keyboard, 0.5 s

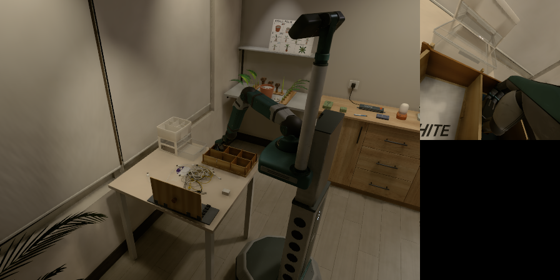R 65 1127 1741, 0 100 0, -53 -1 85, 39, tips 16 17 125, 24 71 126, 6 71 125. Base. Camera 1151, 0 51 86, 100 0 0

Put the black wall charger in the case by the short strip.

> s1 z7 thumb 0 -13 2 index 1 10 1 middle 1 10 2
